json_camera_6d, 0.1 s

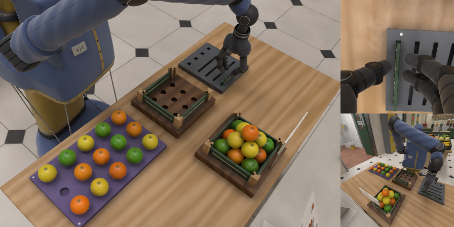R 244 -179 1302, -10 62 78, -76 -55 35, 16, tips 0 -20 177, 15 19 178, -15 19 178. Base. Camera 945, 8 -63 -77
{"arm": {"position": [0.244, -0.179, 1.302], "rotation": [-0.647, 0.555, -0.522, -0.756, -0.555, 0.348], "gripper": 0.016, "thumb": [0.000, -0.020, 0.177], "index": [0.015, 0.019, 0.178], "middle": [-0.015, 0.019, 0.178]}, "base": [0.000, 0.000, 0.000]}

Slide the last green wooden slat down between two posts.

{"arm": {"position": [0.267, -0.196, 1.330], "rotation": [-0.647, 0.557, -0.520, -0.758, -0.544, 0.360], "gripper": 0.016, "thumb": [0.000, -0.020, 0.177], "index": [0.015, 0.018, 0.178], "middle": [-0.015, 0.019, 0.178]}, "base": [0.000, 0.000, 0.000]}
